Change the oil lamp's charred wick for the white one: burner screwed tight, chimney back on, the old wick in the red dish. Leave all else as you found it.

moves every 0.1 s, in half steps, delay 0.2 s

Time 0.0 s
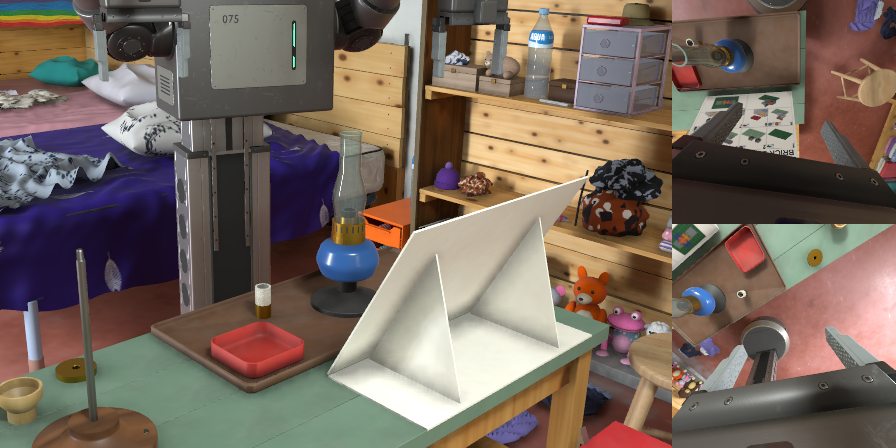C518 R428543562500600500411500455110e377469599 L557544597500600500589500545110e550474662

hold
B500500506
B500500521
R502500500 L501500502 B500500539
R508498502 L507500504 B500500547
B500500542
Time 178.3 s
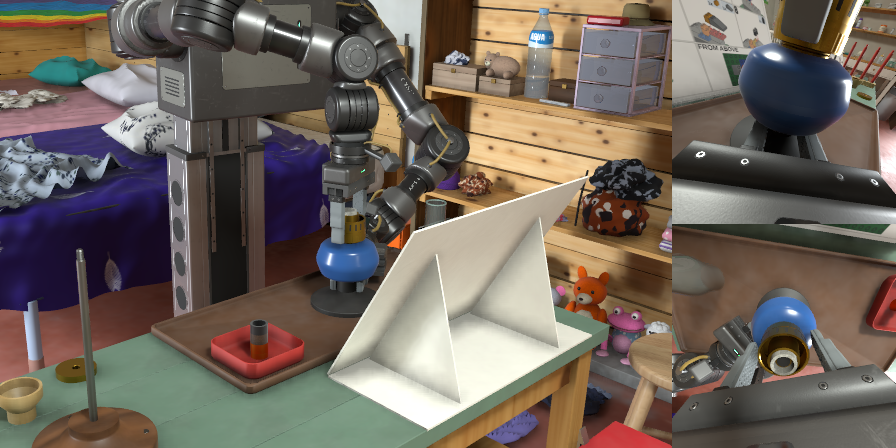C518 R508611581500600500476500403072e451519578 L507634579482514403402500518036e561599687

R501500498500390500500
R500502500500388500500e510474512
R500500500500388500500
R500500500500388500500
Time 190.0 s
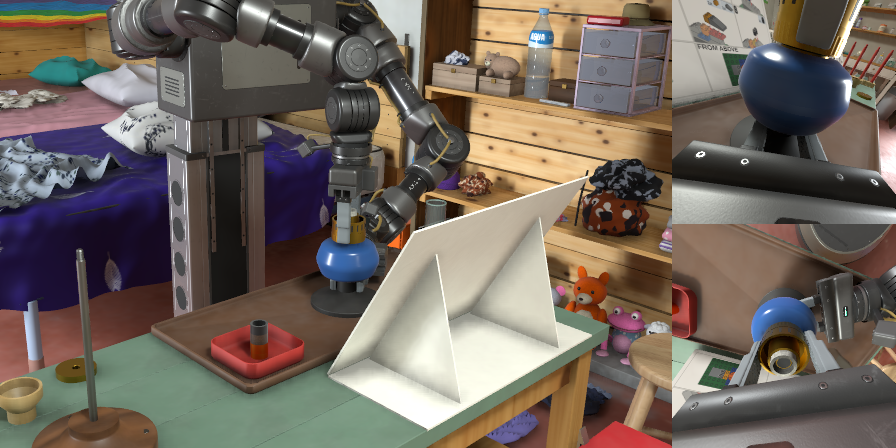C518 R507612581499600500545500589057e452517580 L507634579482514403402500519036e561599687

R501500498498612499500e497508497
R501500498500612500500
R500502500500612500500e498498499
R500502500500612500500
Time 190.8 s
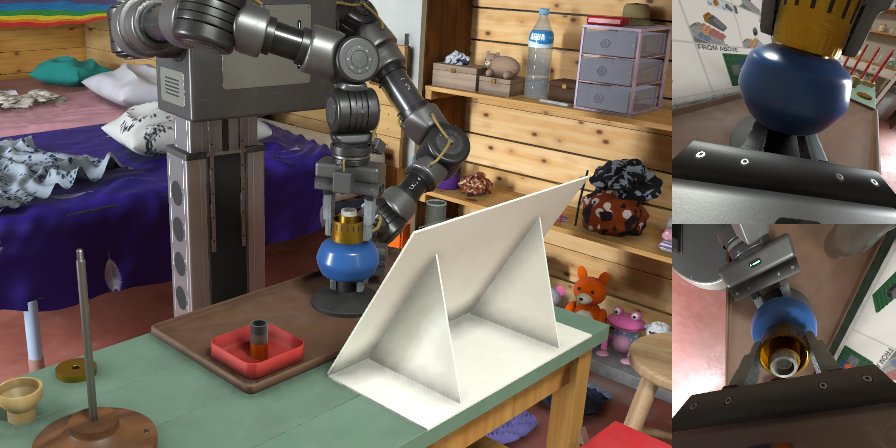C518 R508612581500600501585500447057e451521578 L507634579482514403402500519036e561599687

R500500500500612500500e503492503
R501500498500612500500
R500500500498612499500e500500500
R501500498498614499500e500498500
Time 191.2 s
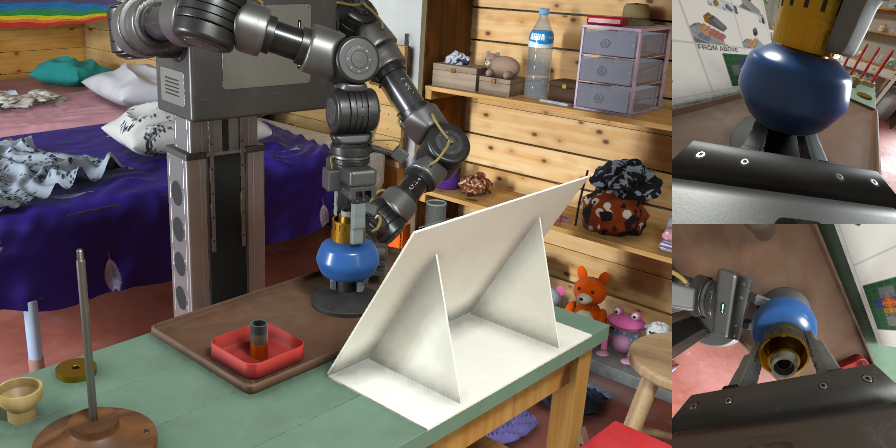C518 R507612581500600501519501402057e451521578 L507634579482514403402500519036e561599687

R501500498499612502500e500498500
R501500498499612502500e502502501
R500500500497576501500
hold
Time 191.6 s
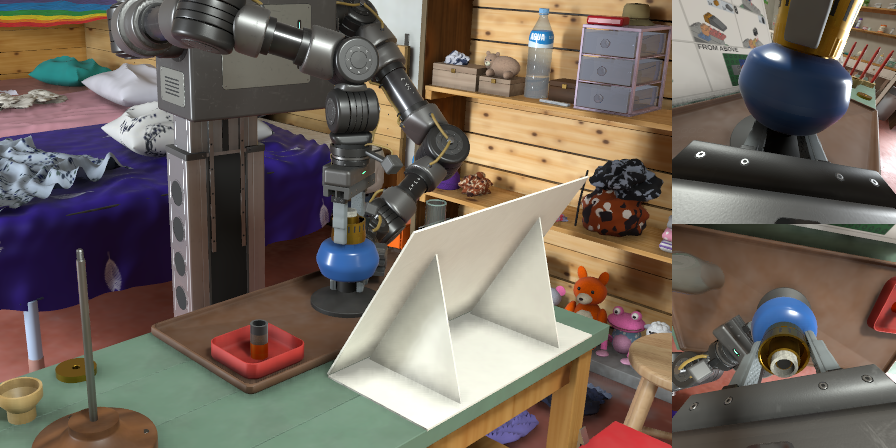C518 R508612581500600501440501420057e451521578 L507634579482514403402500518036e561599687

R500500500500506500500
hold
hold
hold
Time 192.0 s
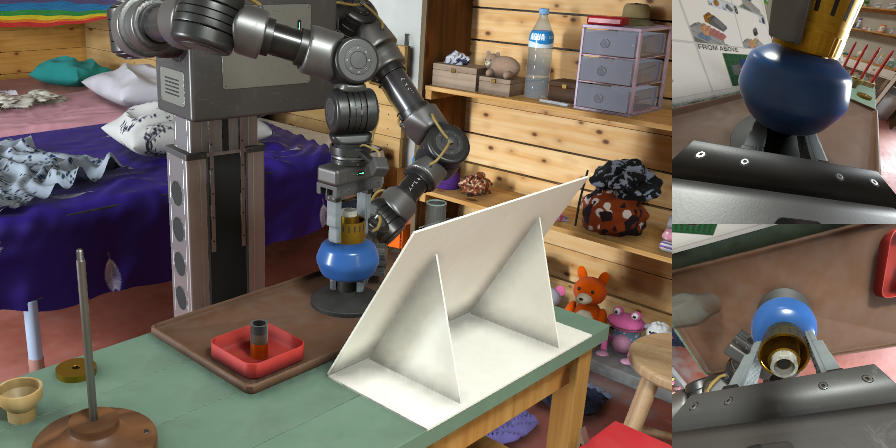C518 R508612581500600500429500429057e450522578 L507634579482514403402500518036e561599687

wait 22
R500500500499500502515
hold
hold
hold
R501500498500492500500
R501500498500454500500
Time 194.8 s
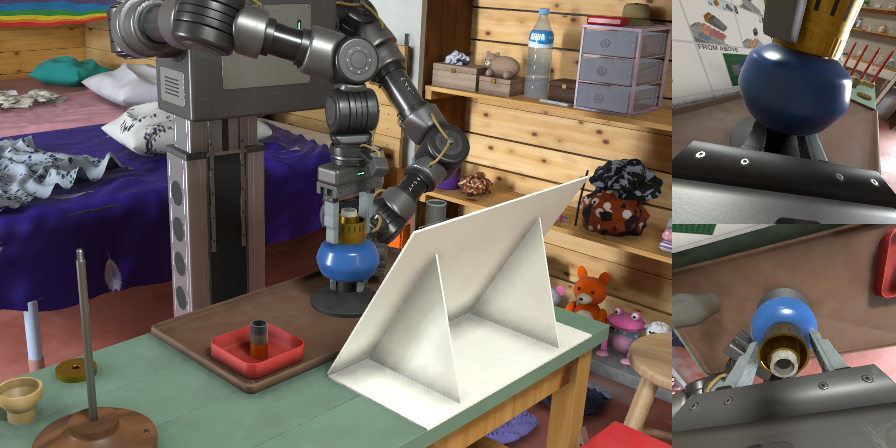C518 R507612581500600500429500429072e451522578 L507634579482513403402500518036e561599687

R501500498500412500500
R500500500500390500500
R500500500500388500500e505474508
R501500498500388500500
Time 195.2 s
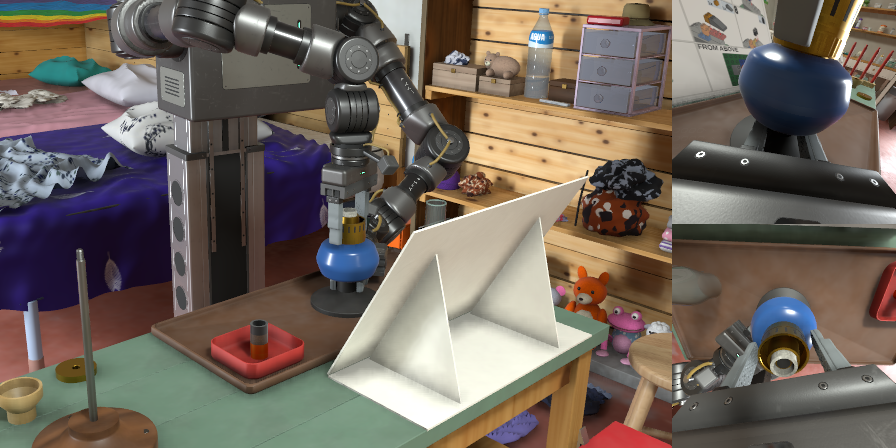C518 R508612581500600500466500406072e451519579 L507634579482513403402500518036e561599687

R503500499500388500500e508472512
R503502499500386500500
R501500498500386500500e510470514
R499500497500386500500e505482508
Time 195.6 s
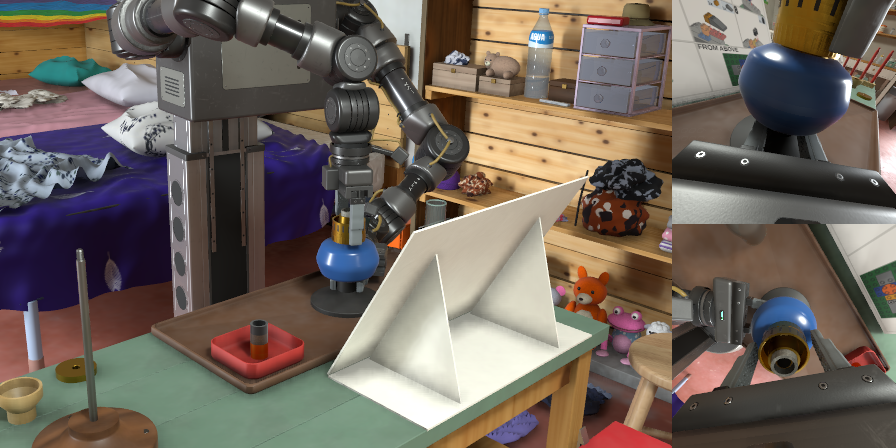C518 R508612581500600500546500411072e453513581 L507634579482513403402500518036e561599687

R501500498500388500500
R501502498500388500500e502500501
R501500498500386500500
R501502498500388500500e500500500
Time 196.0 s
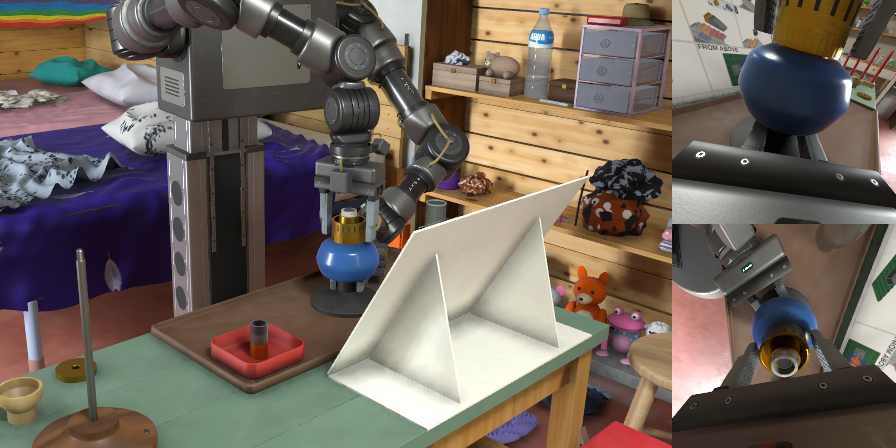C518 R508612581500600500597500475072e454510583 L507634579482513403402500518036e561599687

R500500500500386500500e499506497
R500502500500388500500
R501500498500388500500e500500500
R501500498500386500500e499506497
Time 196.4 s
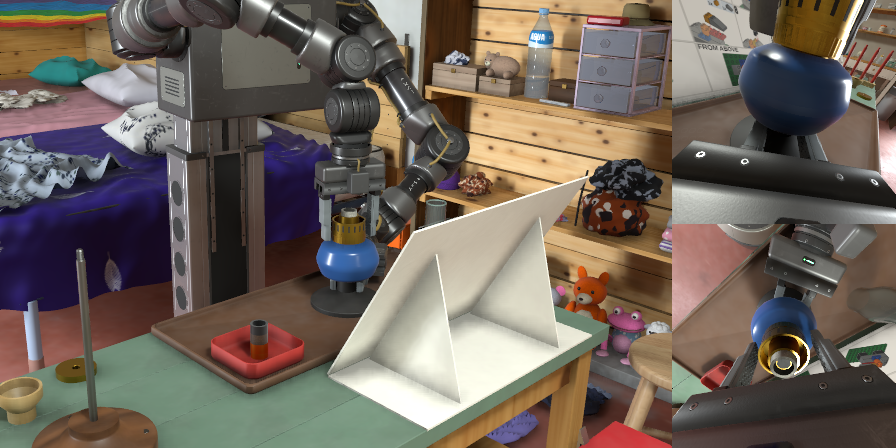C518 R507612581500600500584500554072e454510583 L507634579482513403402500518036e561599687

R501502498500390500500e499504497
R503502499500388500500e500500500
R501502498500386500500e502500501
R500500500500386500500e500500500
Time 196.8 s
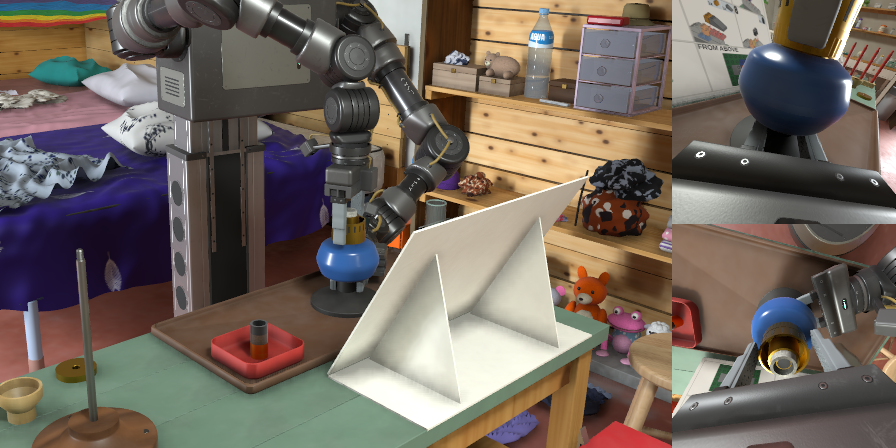C518 R508612581500600500517500599072e454510582 L507634579482513403402500518036e561599687

R501500498500394500500e500498500
R501500498502434501500
R501500498502476501500
R500500500500496500500
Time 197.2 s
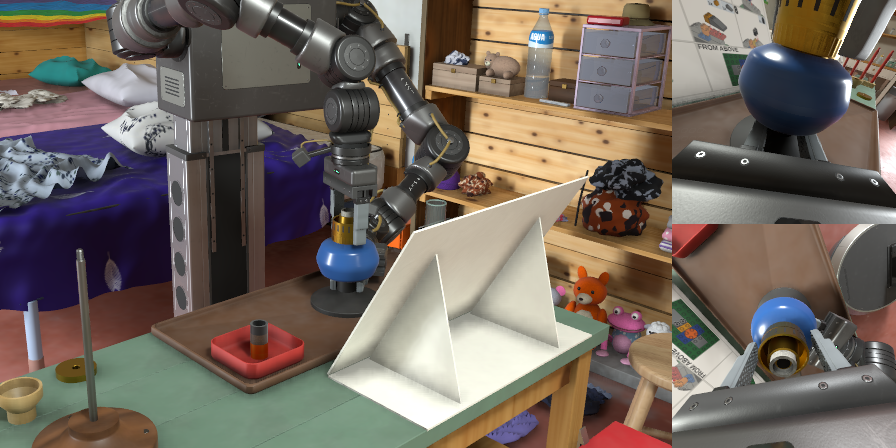C518 R507612581500600500443500582072e454510582 L507634579482513403402500518036e561599687

R500500500498500499460
R500500500500500500460
R500500500500500500460
R500502500500502500460
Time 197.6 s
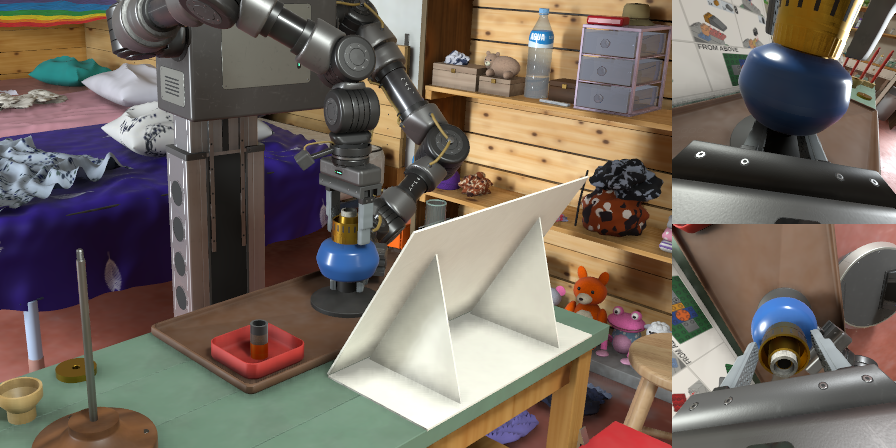C518 R507612581500600500439500579066e454510583 L507634579482513403402500518036e561599687

R500502500500508500490
R500502500500546500490
R500502500500588500490
R500502500500610500500
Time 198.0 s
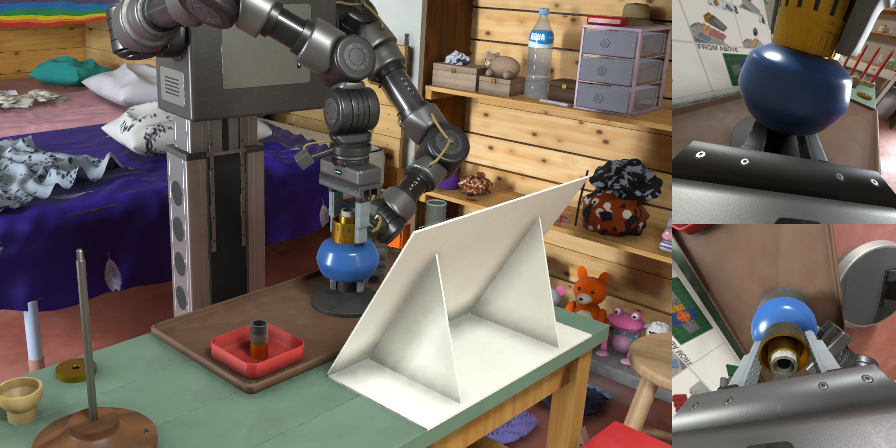C518 R507612581500600500450500587058e453511582 L507634579482513403402500519036e561599687

R503502499500612500500
R503502499500614500500
R501502498500612500500
R501502498500612500500
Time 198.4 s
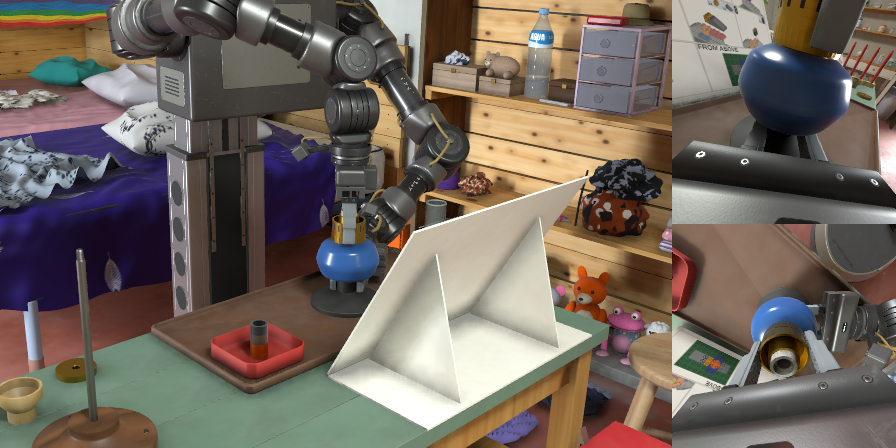C518 R507612581500600500519500598057e452517580 L507634579482513403402500519036e561599687

R501502498500614500500e496520494
R501502498500614500500e500502500
R501502498500612500500
R501502498500612500500e500500500
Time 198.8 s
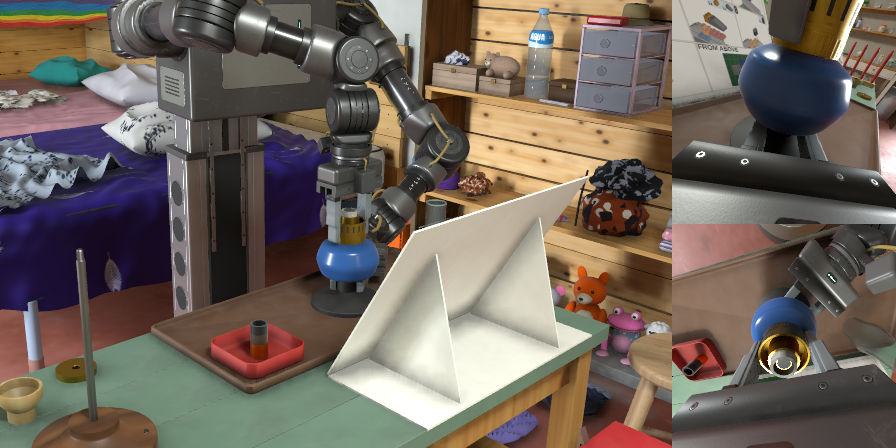C518 R507612581500600500585500552057e451520578 L507634579482514403402500519036e561599687

R501502498500614500500e501492503
R501502498498614499500
R501502498498614499500e502500501
R501502498500612500500
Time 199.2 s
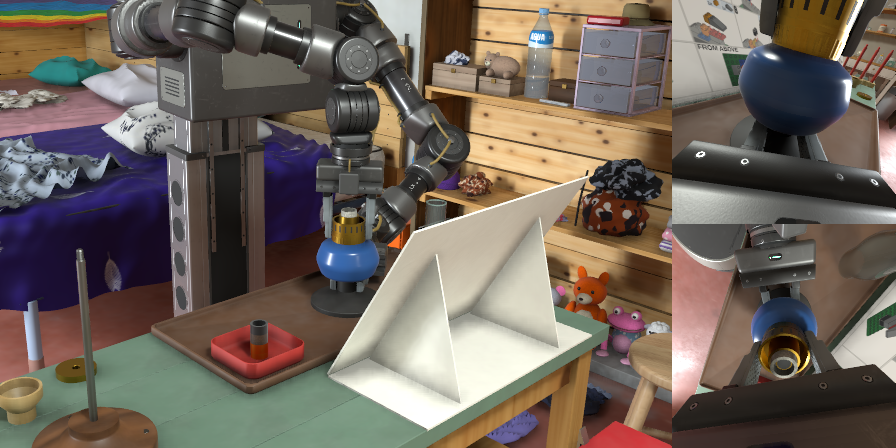C518 R508612581500600500596500471058e451521578 L507634579481514403402500519036e561599687

R501502498500612500500e500498500
R500500500500612500500e498498499
R500500500498614499500e498498499
R500500500498614499500e500500500
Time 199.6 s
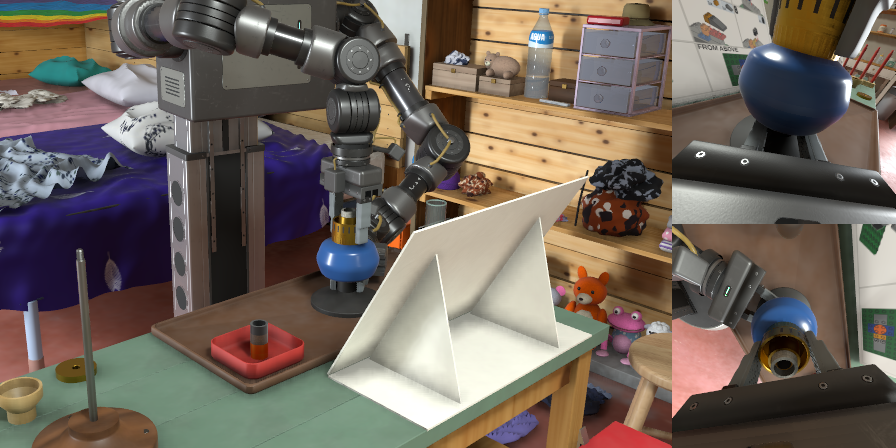C518 R508612581500600500544501410058e451521578 L507634579482514403402500519036e561599687

R500500500500612500500e498498499
R501500498500612500500e500500500
R501500498500604500500
R500500500500568500500
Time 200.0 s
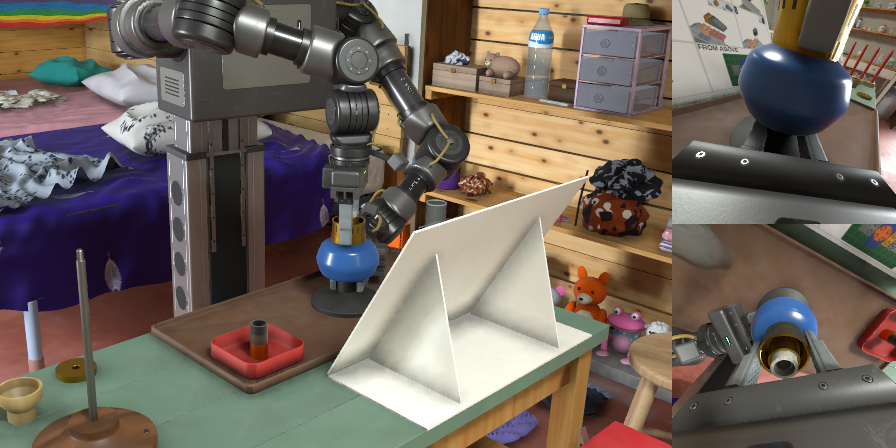C518 R508612581500600500463500407058e451521578 L507634579482513403402500519036e561599687

R500500500
R500500500500506500500
hold
hold
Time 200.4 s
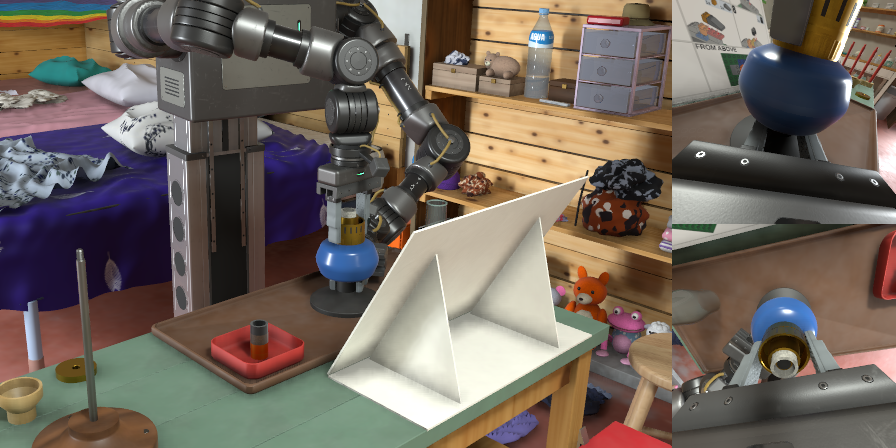C518 R507612581500600500431500428057e450523578 L507634579480513403402500520036e561599687

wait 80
R502500501500504500518 L503500503504496500527
R502496501 L503500508
R502476501 L507496526
R500452500e498458506 L509492548
R498432499e496434511 L513488573
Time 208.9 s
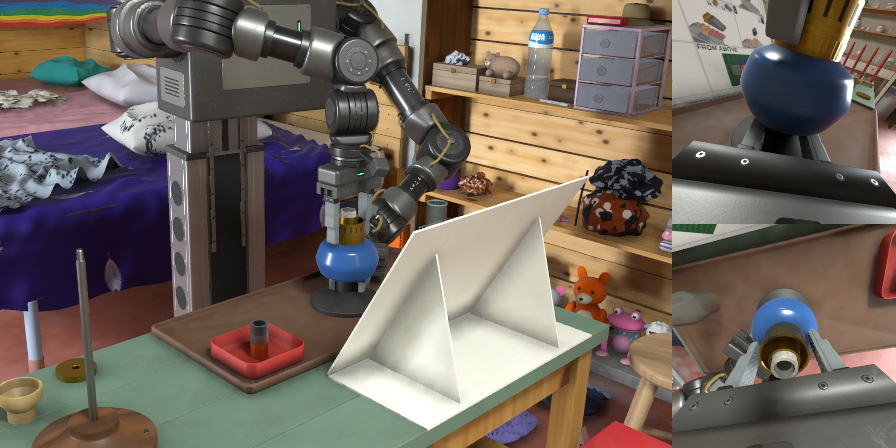C518 R508611581500600500430500429075e450522578 L508634581482515403402500518062e562599688

R494422498e491432512 L517484590
R485436488e481444506 L526480595
R472458472e473456498 L536476591
R452480452e456472486 L548468582
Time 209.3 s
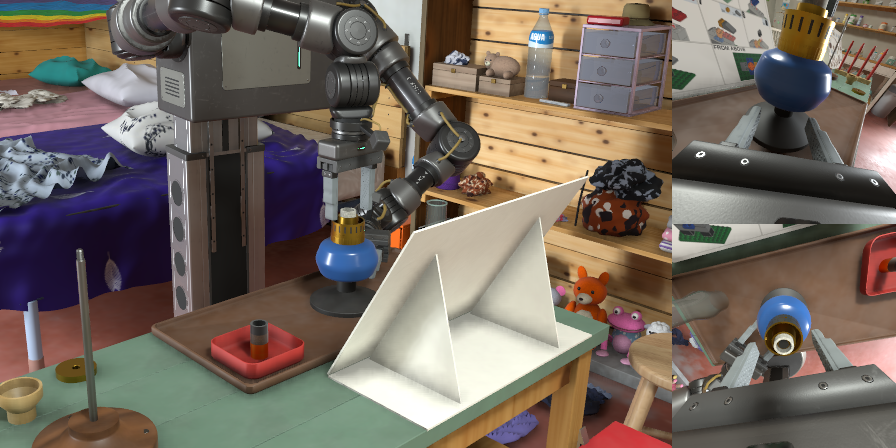C518 R507597581500600500429500429075e448508579 L511631596482516403402500518063e572598701

R436494437e443488476 L559462570500500500507
R427500427 L572454553
R425500427 L578448538501502498500
R430498431 L579444522503502499500
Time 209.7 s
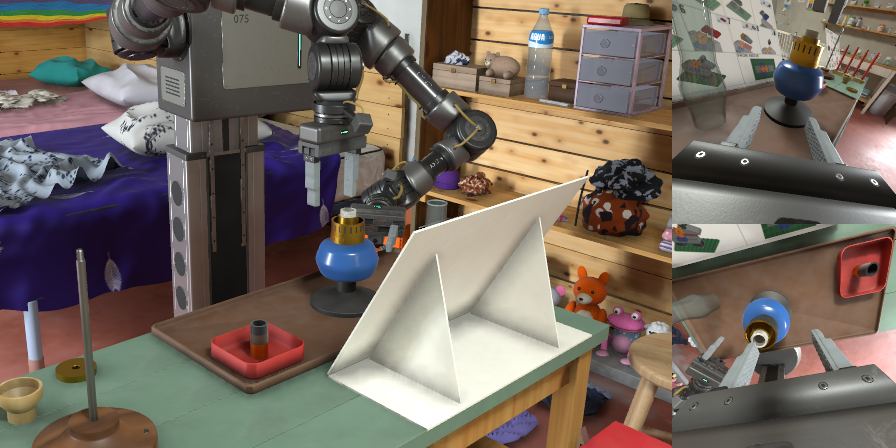C518 R496593570500600500429500429075e436505575 L522624613482516403402500518066e584590716

R436498437 L582442510504500500500
R450498451 L580444505504500500500e548416531
R466500466 L571450504504500500500
R483500483 L557460502
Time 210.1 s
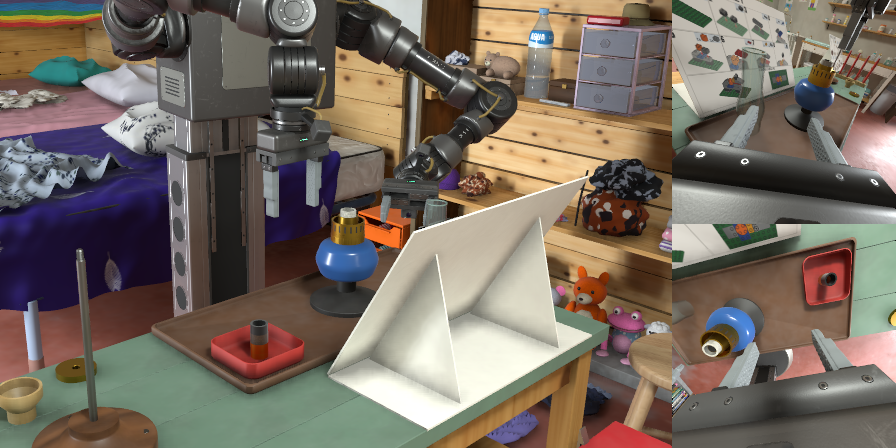C518 R481593554500600500429501429075e424505571 L541611618482519403402500518070e596573725

L540472502
L521486501
hold
L500500500501500498500
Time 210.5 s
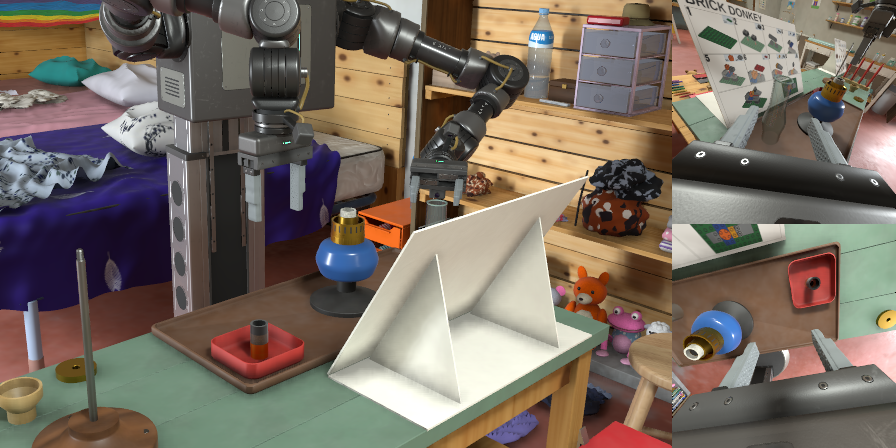C518 R479593552500600500429500429075e423505571 L550604618482520404402500518070e600565729

hold
hold
hold
hold
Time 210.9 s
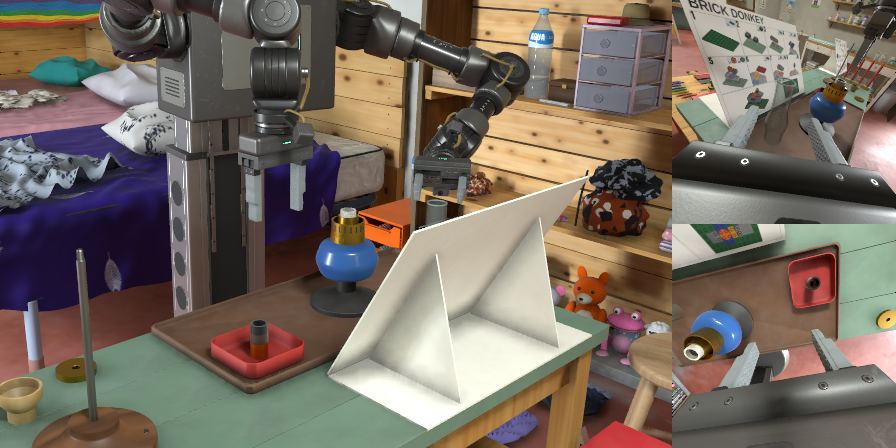C518 R479593552500600500429500429075e423505571 L550604618482521404402500518070e600565729

R497500501
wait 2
R500498500
Re503492503
hold
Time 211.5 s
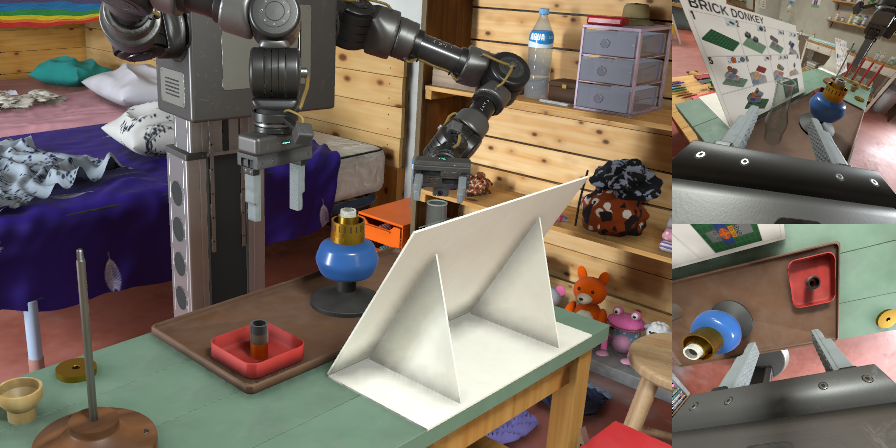C518 R478593552500600500429500429075e422505571 L550604618482521404402500518070e600565729

L498502489
L496506466
L492512441
L487516420
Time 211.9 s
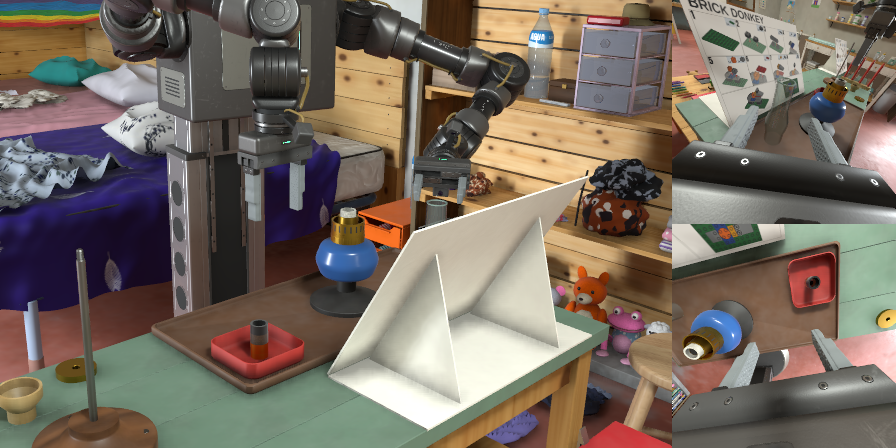C518 R478593553500600500429500429075e423504571 L550605616482521404402500518070e599565726

L485516415
L487516427e480508428
L492512443
L493508457
